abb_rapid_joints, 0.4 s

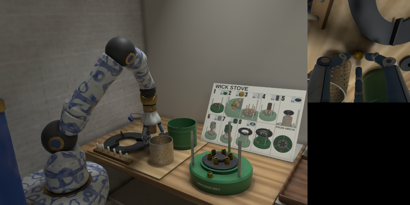R joints -126 -38 -127 111 -39 51 28, 474 -100 61, -1 0 -100, 99 -16 -1, 40, tips 0 -31 146, 23 14 146, -23 13 146. Torso joints 533. Base. Camera -467 -661 559, 84 48 -27, 48 -88 -7
MoveAbsJ [-125.8,-37.8,-127.4,111.3,-38.9,51.1,27.8], vmax, fine, tool0;
g_MoveTo 40.3;
Set_thumb [0.0,-31.2,146.3];
Set_index [23.0,13.5,145.8];
Set_middle [-23.0,13.4,145.8];
Set_torso [532.9];
Set_base [0.0,0.0,0.0];

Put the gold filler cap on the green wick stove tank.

MoveAbsJ [-124.6,-39.9,-125.6,111.7,-42.3,51.0,30.3], vmax, fine, tool0;
g_MoveTo 41.5;
Set_thumb [0.0,-28.8,146.7];
Set_index [25.2,14.1,146.3];
Set_middle [-25.2,14.0,146.3];
Set_torso [532.0];
Set_base [0.0,-0.2,0.0];
